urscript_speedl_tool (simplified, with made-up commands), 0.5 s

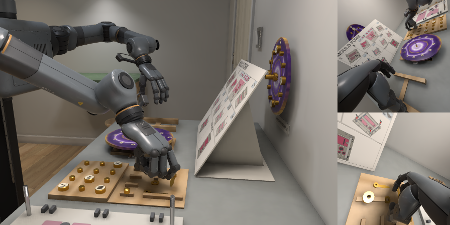R -33 300 580, -4 100 2, 79 4 -62, 16, tips 17 23 108, 26 69 109, 6 44 75, -13 40 67. L -72 212 1061, -1 100 0, -68 0 74, 82, tips 17 3 124, 28 -96 124, 6 -96 125, -17 -96 121. Base. Camera 313, 0 25 97, 100 0 0

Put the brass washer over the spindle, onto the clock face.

right: speedl(in_tool([0.005, -0.006, 0.028, -0.07, 0.03, 0.61]), a=5)
right: rq_move(211)
right: set_thumb([0.000, 0.000, 0.000])
right: set_index([0.000, 0.000, 0.000])
right: set_middle([0.000, 0.000, 0.000])
right: set_ring([0.000, 0.000, 0.000])
left: speedl(in_tool([0.000, 0.000, 0.000, 0.00, 0.00, 0.00]), a=5)
left: rq_move(37)
left: set_thumb([0.000, 0.000, 0.000])
left: set_index([0.000, 0.000, 0.000])
left: set_middle([0.000, 0.000, 0.000])
left: set_ring([0.000, 0.000, 0.000])
set_base([0.000, 0.000, 0.000])
